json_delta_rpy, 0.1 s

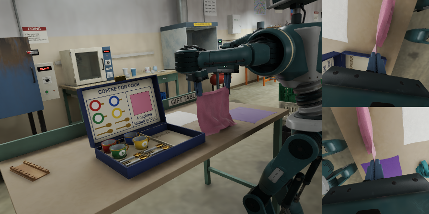R 369 10 213, 2 12 -99, 100 -7 1, 2. L 385 231 212, -1 -12 -99, -100 7 0, 2. Base. Camera -376 1125 449, 75 -62 -24, -66 -75 -10

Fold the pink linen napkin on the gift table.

{"right": {"position": {"x": 7.0, "y": 0.3, "z": -4.5}, "grip": 0.00}, "left": {"position": {"x": 7.3, "y": -0.8, "z": -4.2}, "grip": 0.01}}
